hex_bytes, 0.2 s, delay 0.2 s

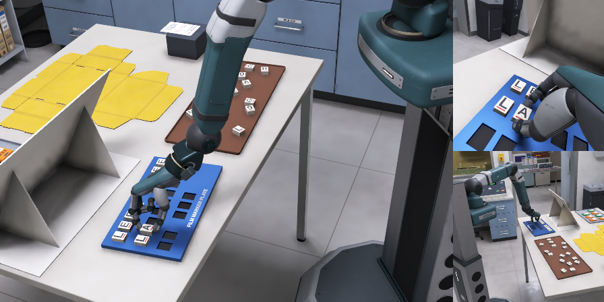R -217 910 936, -10 89 -44, -98 0 21, 13, tips 15 28 124, 15 67 125, 7 44 63. Base. Camera 937, -3 61 80, 100 5 0

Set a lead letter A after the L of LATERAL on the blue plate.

800800800800800800C997FE7DD8007FB8147FF800800800800800800
